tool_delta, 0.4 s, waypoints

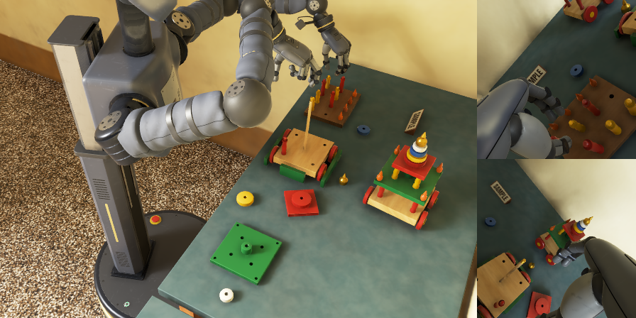R 147 762 1042, 0 100 0, 99 0 -15, 79, tips 15 -1 124, 24 91 125, 6 95 125, -10 40 66, -22 39 59. L 325 968 1381, 3 100 -3, -69 5 72, 29, tips 15 -25 124, 23 -69 125, 6 -69 125, -10 -40 66, -22 -39 59. Base. Camera 1101, 0 71 70, 100 0 0

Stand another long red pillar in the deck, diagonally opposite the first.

R499500500500500500475t500512500i500488500m500487500r500500500l500500500 L536470525508502523501t500500500i500500501m500500500l500500500 B500500500
